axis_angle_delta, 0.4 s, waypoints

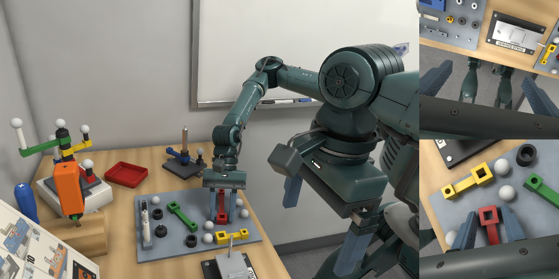R 425 -220 25, 17 49 -86, 95 -32 1, 38. L 414 78 271, 0 0 -100, 0 -100 0, 110. Base. Camera 645 306 555, -28 -84 -47, -96 29 5

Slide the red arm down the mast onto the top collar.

right position: 0.0 0.0 0.0; gripper: 0.0
base: 0.0 0.0 0.0
